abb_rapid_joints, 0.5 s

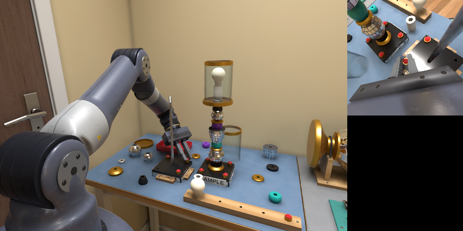R joints -11 72 51 -33 89 -39, 575 -26 49, -35 -62 -71, -87 50 -1, 16. Torso joints 461. Base. Camera -122 -348 458, 84 45 -29, 46 -89 -4
MoveAbsJ [-10.7,72.0,51.4,-33.0,89.4,-38.9], vmax, fine, tool0;
g_MoveTo 16.4;
Set_torso [461.0];
Set_base [0.0,0.0,0.0];

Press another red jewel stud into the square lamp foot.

MoveAbsJ [-10.6,73.0,50.9,-32.9,88.9,-38.7], vmax, fine, tool0;
g_MoveTo 0.0;
Set_base [-0.2,0.1,0.0];
